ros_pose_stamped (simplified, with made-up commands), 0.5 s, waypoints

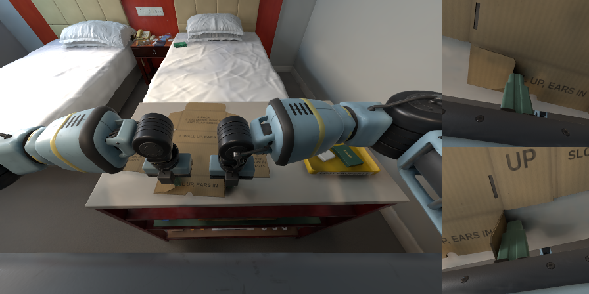R 403 -28 837, 1 0 -100, -2 -100 0, 0. L 405 134 842, 0 0 -100, 0 -100 0, 0. Base. Head 0 52. Camera 200 0 1274, 62 0 -78, 0 -100 0
right_pose: {position: {x: 0.4028, y: -0.0276, z: 0.8371}, orientation: {x: 1.000, y: -0.012, z: 0.003, w: 0.001}}
right_gripper: {position: 0.0000}
left_pose: {position: {x: 0.4055, y: 0.1340, z: 0.8416}, orientation: {x: -1.000, y: 0.001, z: 0.000, w: 0.002}}
left_gripper: {position: 0.0000}
base: {forward: 0.0000, left: 0.0000, turn_left: 0.000}
head: {pan: 0.000, tilt: 0.900}

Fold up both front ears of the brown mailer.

right_pose: {position: {x: 0.4080, y: -0.0693, z: 0.8780}, orientation: {x: 1.000, y: -0.012, z: 0.003, w: 0.001}}
right_gripper: {position: 0.0003}
left_pose: {position: {x: 0.4115, y: 0.1734, z: 0.8772}, orientation: {x: -1.000, y: 0.002, z: 0.002, w: -0.001}}
left_gripper: {position: 0.0003}
base: {forward: 0.0002, left: -0.0002, turn_left: -0.001}
head: {pan: 0.002, tilt: 0.899}
